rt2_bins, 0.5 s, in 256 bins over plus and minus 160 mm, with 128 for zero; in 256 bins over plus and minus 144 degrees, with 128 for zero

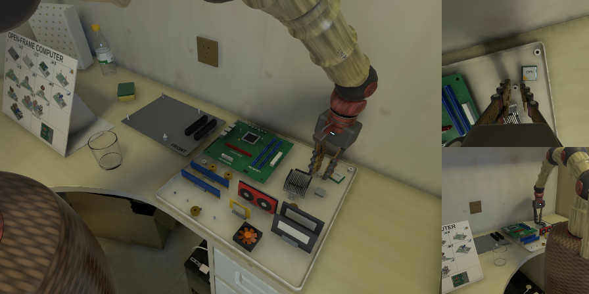R 572 -529 811, -1 1 -100, -51 -86 -1, 22. Base. Camera -2 -407 1379, 70 21 -68, 29 -96 0

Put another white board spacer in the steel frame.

0 127 128 125 128 128 128 241 128 128 128
